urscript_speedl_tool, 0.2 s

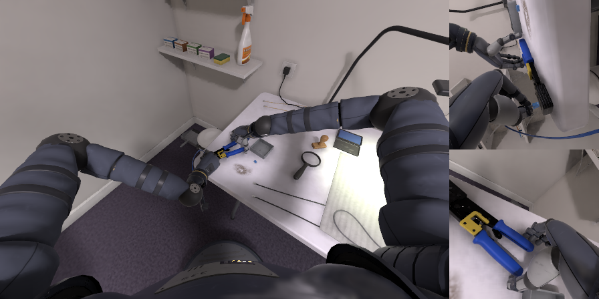R 72 559 470, 0 100 0, -58 0 81, 80, tips 15 -1 124, 21 94 125, 4 95 125, -13 95 122, -28 96 107. L -84 532 377, -39 44 81, -88 8 -47, 0, tips 15 -40 124, 16 -52 126, 6 -45 63, -10 -43 56, -22 -42 50. Base. Head -6 52. Camera 1319, 0 78 62, 100 0 0

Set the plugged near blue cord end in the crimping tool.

speedl(in_tool([0.000, 0.000, 0.000, 0.00, 0.00, 0.00]), a=5) # right
rq_move(42) # right
set_thumb([0.000, 0.000, 0.000]) # right
set_index([0.000, 0.000, 0.000]) # right
set_middle([0.000, 0.000, 0.000]) # right
set_ring([0.000, 0.000, 0.000]) # right
set_little([0.000, 0.000, 0.000]) # right
speedl(in_tool([-0.041, -0.003, -0.024, 0.00, 0.00, 0.00]), a=5) # left
rq_move(255) # left
set_thumb([0.000, 0.000, 0.000]) # left
set_index([0.000, 0.000, 0.000]) # left
set_middle([0.000, 0.000, 0.000]) # left
set_ring([0.000, 0.000, 0.000]) # left
set_little([0.000, 0.000, 0.000]) # left
set_base([0.000, 0.000, 0.00])
set_head([0.00, 0.00])
